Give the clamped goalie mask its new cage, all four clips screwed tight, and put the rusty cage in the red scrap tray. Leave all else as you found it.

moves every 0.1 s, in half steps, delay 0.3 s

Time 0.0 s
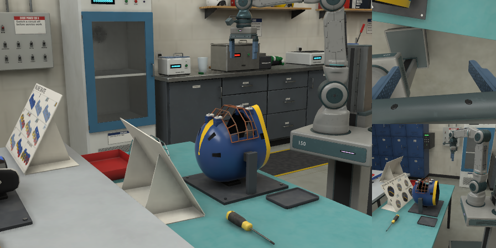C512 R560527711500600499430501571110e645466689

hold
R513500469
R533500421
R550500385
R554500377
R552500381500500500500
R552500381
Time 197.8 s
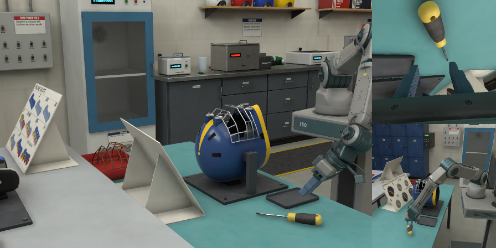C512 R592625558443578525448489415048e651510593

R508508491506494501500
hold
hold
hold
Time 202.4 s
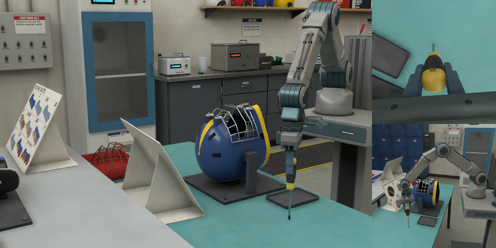C512 R577600562500600500461500408031e614480619

R479402585503484500500
R482400585502484499500
R482400585500484500500
R479402585500484500500
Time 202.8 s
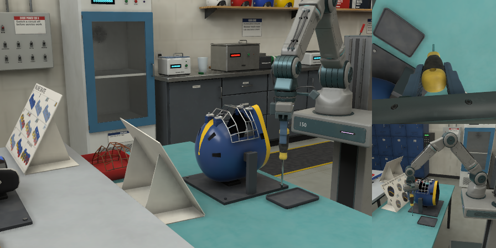C512 R573578578500600499471499404031e617464637

R479400585502484499500
R479400585502484499500
R482400585502484499500
R482396591501484502500
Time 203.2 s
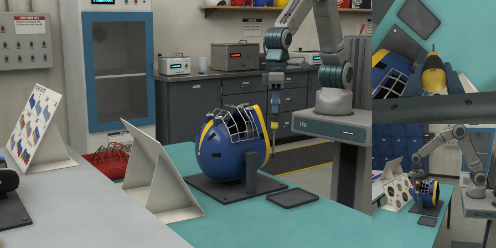C512 R569557596500600499483499401031e624454655

R478392596501482502500
R477396600502482499500
R477408597502482499500
R477440592500486500500
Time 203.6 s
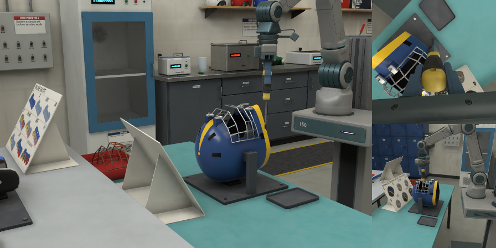C512 R565535614500600499495499400031e633448669

R479474585500488500500
R484508562502492499500
R490528535502494499500
R494530515
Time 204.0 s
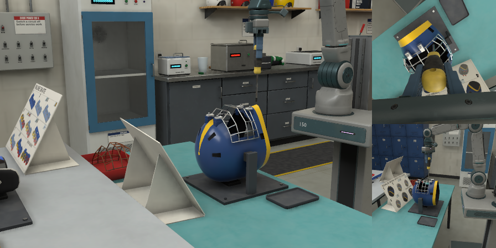C512 R560519636500600499508499400031e639446676

R499518508
R501506504
hold
hold
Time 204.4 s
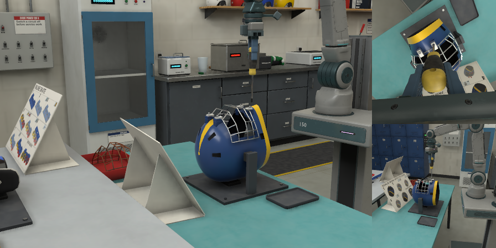C512 R559524641501600500511500401031e638446677

hold
R493504498
R488510495
R491512495
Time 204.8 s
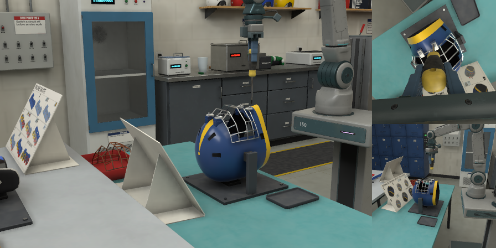C512 R559525642501600500511500401031e638446677

R496510498
R500510500
R500512500498506501500
R499510498498544501500
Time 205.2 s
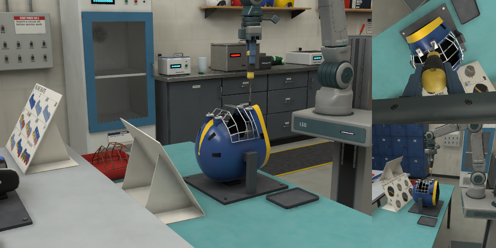C512 R557527641501600500511500401031e636447676

R499508498498584501500
R499508498500602500500
R499508498500606500500
R500508500498608501500
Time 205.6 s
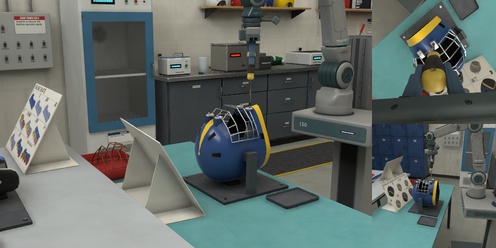C512 R558527641500600499471500404031e636447676

R498508501498608501500
R498508501498608501500
R499508498500602500500
R500508500500564500500
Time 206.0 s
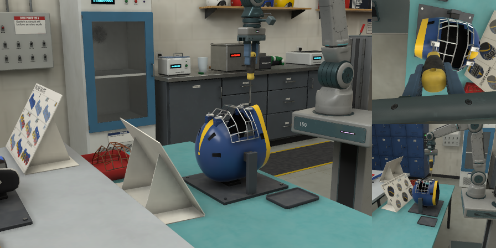C512 R558527641500600499417499444031e637447676

R500508500500524500500
hold
hold
R500508500499548498500
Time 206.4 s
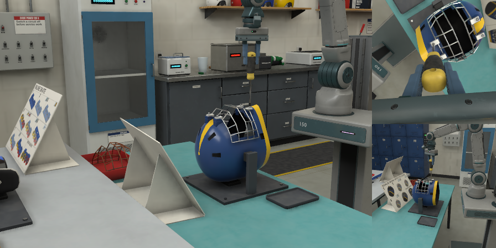C512 R558527641499600500401499489031e637447676

R500508500499594498500
R500508500500612500500
R500508500500614500500
R500508500498616501500
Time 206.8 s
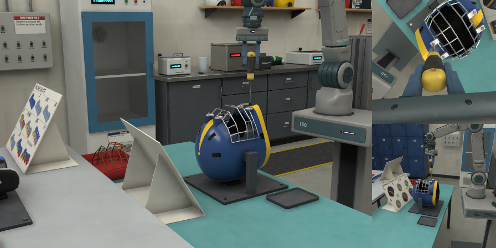C512 R558527641499600500402500522031e637447675

R500508500497616500500
R500508500499616498500
R500508497500616500500
R500508497500616500500
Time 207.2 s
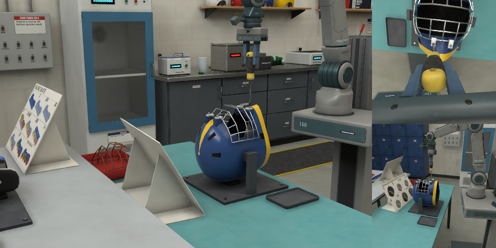C512 R558527642499600500460500592031e637447675

R500508500498614501500
R500508500497614500500
R499508498497616500500
R499508498500616500500
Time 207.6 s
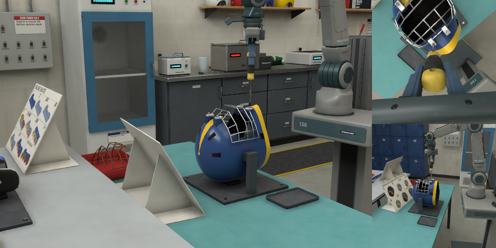C512 R558527641500600501532499595031e637447675

R500508497500616500500
R499508498498616501500
R499508498498614501500
R499508498498614501500
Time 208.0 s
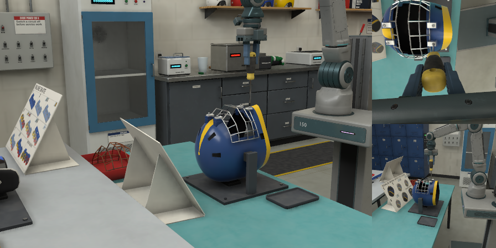C512 R558527641500600501592499540031e637447674

R499508498500616500500
R497508500498616501500
R497506500498608501500
R497498500500568500500
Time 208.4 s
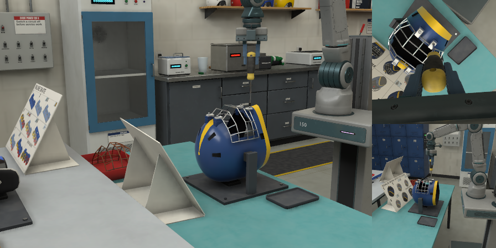C512 R558527641501600500586500449031e637447674

R500492500500518500500
R500490500500458500500
R501492502498410501500
R500498500500388500500
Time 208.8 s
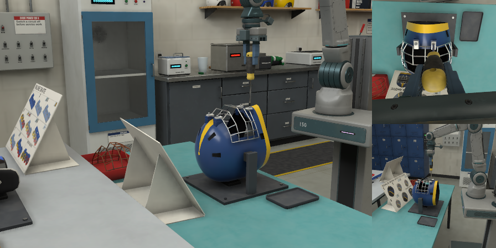C512 R557527641501600500561499421031e637447674

R500500500500386500500
R503500500500386500500
R501500502500384500500
R501500502502382499500
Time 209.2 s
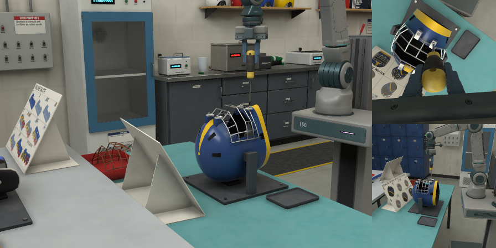C512 R558526641501600500598499482031e637447675

R498500501502384499500
R500500500500384500500
R500500500500384500500
R500498503500384500500
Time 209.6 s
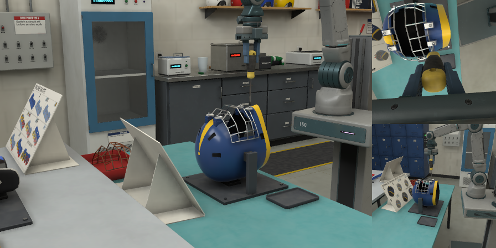C512 R558526641501600500578499562031e637447675

R498498501500384500500
R500500500500384500500
R500500500501384502500
R498500501501382502500
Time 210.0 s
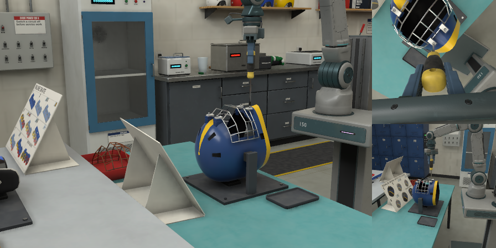C512 R558526641500600500494500600031e637447675

R498498501502382499500
R500500500502384499500
R499500498500384500500
R500500500500384500500
